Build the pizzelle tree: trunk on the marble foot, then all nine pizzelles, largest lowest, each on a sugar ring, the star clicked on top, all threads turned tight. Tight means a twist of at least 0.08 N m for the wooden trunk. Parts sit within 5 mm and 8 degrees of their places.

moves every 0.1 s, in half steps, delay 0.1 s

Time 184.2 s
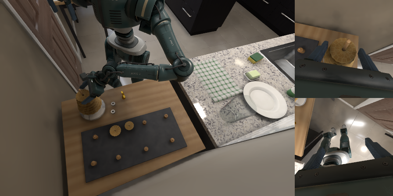C561 R404599415499600500413499549110e358533473 L428645328427564476468500595082e542604337

hold
L504474500
L514450505500498498460
L538454520503492494500
L563484532505486492500
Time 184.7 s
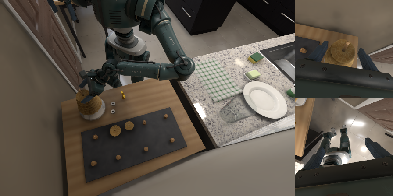C561 R404599415499600500413499549110e358533473 L429640328428565475468500595081e544602337

L573526533505484492500
L572564529505484490500
L564588520505484490500
L559594512505484490500
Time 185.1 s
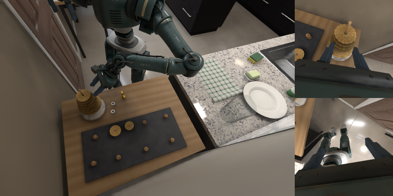C561 R404599416499600500413499549110e358533473 L443644334435570470458499591045e553601342

L554596499505484490500
L548596486505484490500
L537594465505482490500
L525584446505484490500
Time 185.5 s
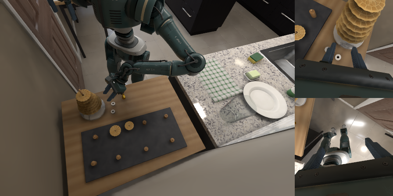C561 R404599416499600500413499549110e358533473 L454664334443575465447499585042e558606347

L512558441503486492500
L503536448503490494500
L499514470
L499504488
